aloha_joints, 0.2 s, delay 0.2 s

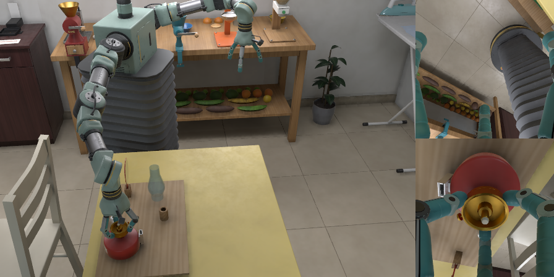R joints 69 80 -97 36 -94 84 -81, 293 -787 102, 1 0 -100, -99 -16 -1, 50, tips 0 -33 145, 29 16 146, -29 17 145. L joints 105 20 -92 83 -115 116 -66, 537 84 336, 0 0 -100, 0 -100 0, 142, tips 0 82 147, 71 -41 147, -71 -41 147. Torso joints 428. Base. Camera 821 -1618 1107, -21 79 -57, 97 25 -1
[1.835, 0.357, -1.610, 1.449, -2.011, 2.031, -1.152, 1.00, 0.000, 0.082, 0.147, 0.071, -0.041, 0.147, -0.071, -0.041, 0.147, 1.210, 1.393, -1.685, 0.621, -1.634, 1.474, -1.419, 0.35, 0.000, -0.033, 0.145, 0.029, 0.016, 0.146, -0.029, 0.017, 0.145, 0.428, 0.000, 0.000, 0.000]

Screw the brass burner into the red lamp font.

[1.838, 0.354, -1.610, 1.445, -2.010, 2.033, -1.154, 1.00, 0.000, 0.082, 0.147, 0.071, -0.041, 0.147, -0.071, -0.041, 0.147, 1.259, 1.383, -1.798, 0.609, -1.558, 1.446, -0.414, 0.25, 0.000, -0.010, 0.136, -0.002, 0.001, 0.130, 0.002, 0.001, 0.130, 0.427, 0.000, 0.000, 0.000]
